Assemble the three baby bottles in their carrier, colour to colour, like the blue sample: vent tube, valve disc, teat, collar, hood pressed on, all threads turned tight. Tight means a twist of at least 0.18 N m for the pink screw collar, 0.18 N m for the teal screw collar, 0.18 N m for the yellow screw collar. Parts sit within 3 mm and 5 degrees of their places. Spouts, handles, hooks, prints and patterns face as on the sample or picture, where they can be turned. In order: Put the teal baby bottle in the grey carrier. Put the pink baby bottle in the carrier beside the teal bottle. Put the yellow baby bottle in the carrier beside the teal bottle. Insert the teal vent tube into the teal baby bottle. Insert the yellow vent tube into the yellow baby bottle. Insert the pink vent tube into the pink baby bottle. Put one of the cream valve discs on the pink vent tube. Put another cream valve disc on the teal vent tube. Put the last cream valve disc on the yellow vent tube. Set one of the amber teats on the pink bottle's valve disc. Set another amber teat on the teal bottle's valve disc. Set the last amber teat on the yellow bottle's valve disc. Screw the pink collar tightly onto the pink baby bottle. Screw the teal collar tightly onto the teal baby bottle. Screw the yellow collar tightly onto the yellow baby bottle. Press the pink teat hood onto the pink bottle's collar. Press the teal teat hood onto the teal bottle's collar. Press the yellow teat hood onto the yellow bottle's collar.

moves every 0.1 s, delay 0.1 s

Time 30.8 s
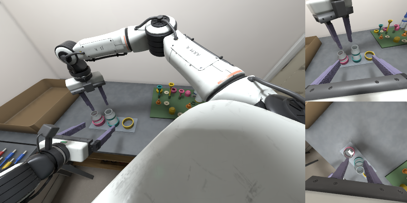C546 R435600338499600501582500557058e507521336 L441601310509557582599500489128e390551196 E453545

R553495515501505500500e551490516
R553497515500505499500e550493512
R553498515500505499500e551497509
R554499514501505500500e552501506
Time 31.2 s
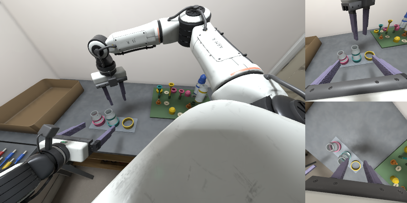C546 R461597346498600503587501550058e537517345 L441602310509557582599500489128e390551196 E453545

R553498514501505500500e553502502
R553497515501505500500
R553497515501505499500
R553497514500505499500
